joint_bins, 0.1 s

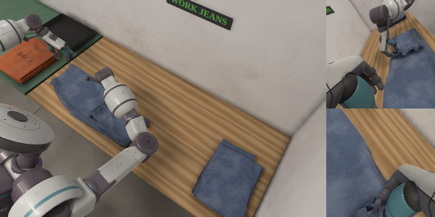R joints 100 -2 -76 83 56 -91 46, 646 292 45, -32 -20 -93, 78 50 -38, 0, tips 21 51 151, 28 70 154, 6 67 153. L joints 62 94 -34 87 133 -71 -72, 589 637 185, 5 -8 -100, -51 85 -9, 45, tips 21 -25 153, 30 -91 155, 6 -91 154. Torso joints 387. Base. Camera 155 -611 1348, 43 39 -81, 72 -70 4

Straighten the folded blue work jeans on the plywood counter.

128 128 128 129 127 128 129 18 129 129 128 128 126 128 128 125 128 128 128 128 128 128 128 128 96 128 128 128 128 128 128 128 128 128 128 128 128 128
